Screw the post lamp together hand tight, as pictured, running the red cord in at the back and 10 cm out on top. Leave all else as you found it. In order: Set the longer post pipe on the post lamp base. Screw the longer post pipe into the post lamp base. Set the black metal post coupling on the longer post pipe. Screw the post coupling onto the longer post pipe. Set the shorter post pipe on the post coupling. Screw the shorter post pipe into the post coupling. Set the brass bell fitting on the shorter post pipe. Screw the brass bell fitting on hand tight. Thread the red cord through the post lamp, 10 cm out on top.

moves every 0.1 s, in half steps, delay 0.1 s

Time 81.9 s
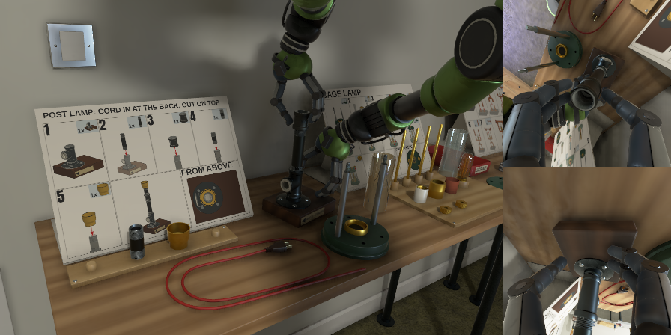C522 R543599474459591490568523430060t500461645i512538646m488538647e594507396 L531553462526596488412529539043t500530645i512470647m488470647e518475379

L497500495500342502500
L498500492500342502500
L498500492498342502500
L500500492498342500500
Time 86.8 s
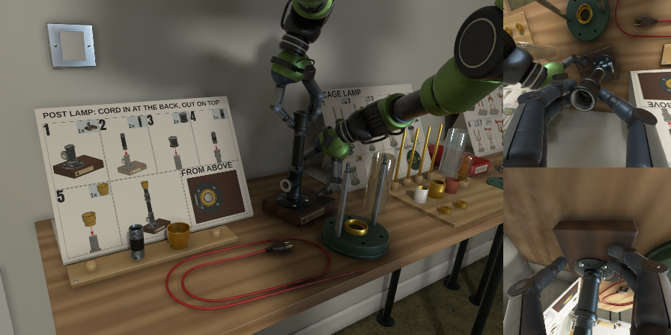C522 R543599474459591490568523430060t500461645i512538647m488538647e594507396 L531554462528596506407529478030t500524645i512477646m488477646e519473381

L500498508502660502500
Ri500516501 L502498508502660502500
L503500505502660502500
L505500505502658500500
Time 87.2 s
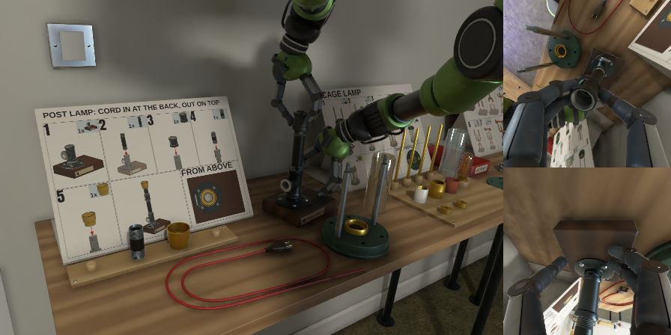C522 R543599474459591490568523430060t500461645i512539647m488538647e594507396 L531554462523596483423529556030t500524645i512477646m488477646e518474379

L505500503502650500500
L503498503502610500500
Ri500515501 L500498502502566500500
L500498500
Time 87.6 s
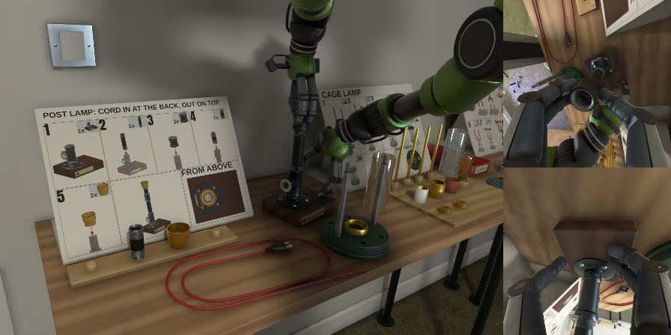C522 R543599474459591490568523430060t500461645i512539647m488538647e594507396 L531554463504596472486528595030t500524645i512477646m488477646e518475379

hold
hold
Lt500486495
hold
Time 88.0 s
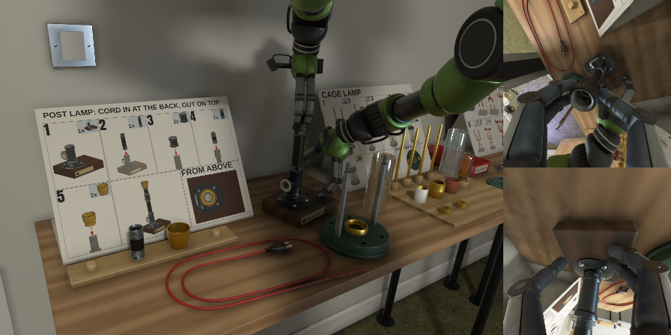C522 R543599474459591490568523430060t500461645i512538646m488538647e594507396 L531554463500596472498528596030t500524645i512477646m488476646e518476378

hold
Ri500516502
L498498498
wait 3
L498496498500496500500t500493498i500505499m500506498
L498496498500484500500t500499500i500501500m500501500
L495498497500446500500t500501500i500498500m500499500
L493498495500402500500t500502500i500497500m500497500
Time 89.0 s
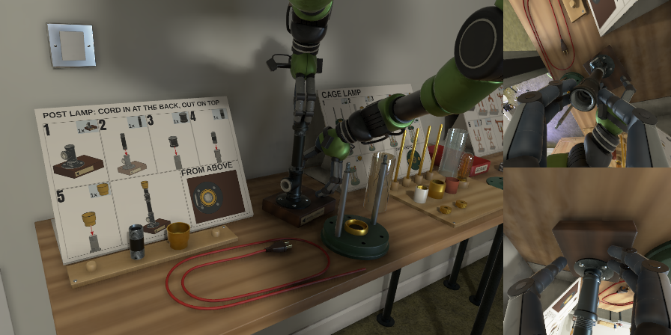C522 R543599474459590490568523430060t500461645i512538646m488538647e594507396 L531554463502596472494528596032t500525645i512476646m488475646e518476378

L493498495500368500500t500503500i500496500m500496500
L493500495500352500500t500503500i500496500
L495500495500346502500i500498500
L495500497500344502500i500498500m500498500
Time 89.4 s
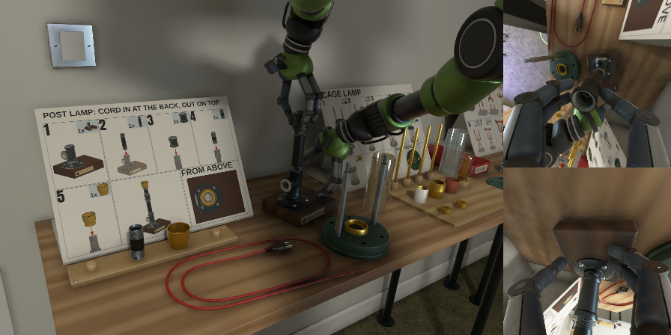C522 R543599474459591490568523430060t500461645i512538646m488538647e594507396 L531554462519596479436529571039t500529645i512472646m488472647e518477378

L497500495500342502500t500502500
L497500495500342502500
L497500495500342502500i500499500m500499500
L499498494498342502500
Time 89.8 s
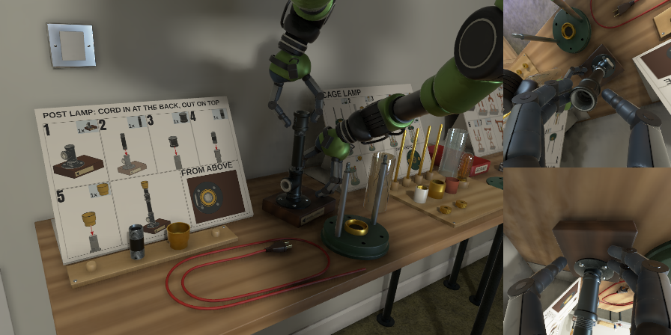C522 R543599474459591490568523430060t500461645i512538646m488538647e594507396 L531554462529596501404529499042t500531645i512471646m488470647e518475379

L501498494498342502500
L500500492498342500500
L503498493498342500500
L503498493498344500500
